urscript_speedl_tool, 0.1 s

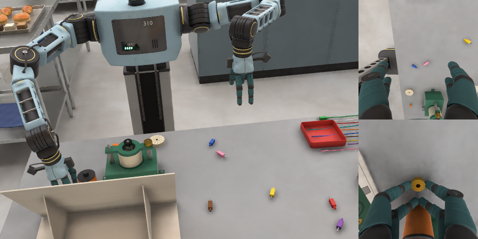R -413 866 875, 17 98 2, -10 0 99, 23, tips 18 -20 131, 19 19 131, -19 7 127, -19 -6 127. L 169 649 1085, 0 100 0, 8 0 -100, 112, tips 19 66 131, 19 -66 131, -19 -66 131, -19 66 131. Base. Camera 885, -3 57 82, 100 6 0

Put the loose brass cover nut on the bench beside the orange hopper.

speedl(in_tool([0.000, 0.000, 0.000, 0.00, 0.00, 0.00]), a=5) # right
rq_move(181) # right
set_thumb([0.000, -0.045, 0.001]) # right
set_index([0.000, 0.046, 0.001]) # right
set_middle([0.000, 0.070, 0.012]) # right
set_ring([0.000, -0.070, 0.012]) # right
speedl(in_tool([0.000, 0.000, 0.000, 0.00, 0.00, 0.00]), a=5) # left
rq_move(0) # left
set_thumb([0.000, 0.000, 0.000]) # left
set_index([0.000, 0.000, 0.000]) # left
set_middle([0.000, 0.000, 0.000]) # left
set_ring([0.000, 0.000, 0.000]) # left
set_base([0.000, 0.000, 0.00])
